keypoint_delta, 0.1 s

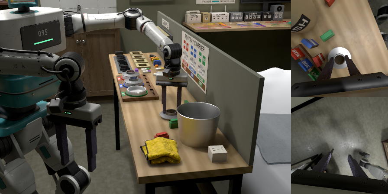R -176 478 753, 0 100 0, -93 0 37, 70. L 108 579 1317, 0 100 0, -98 0 20, 47. Base. Camera 606, 0 36 93, 100 0 0

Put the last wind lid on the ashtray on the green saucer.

R500500500500500500500500500 L500494500510500498490500502 B500500500
